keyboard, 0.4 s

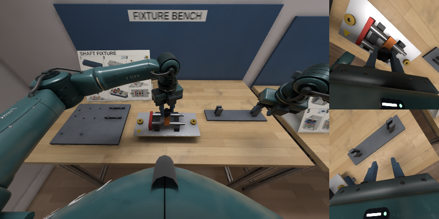R 398 339 321, 17 91 37, 92 -1 -40, 38. L 10 367 345, 0 100 0, 91 0 42, 35. Base. Head 0 46. Camera 492, 0 72 70, 100 0 0

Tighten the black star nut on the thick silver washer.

L> a1 e48 x35
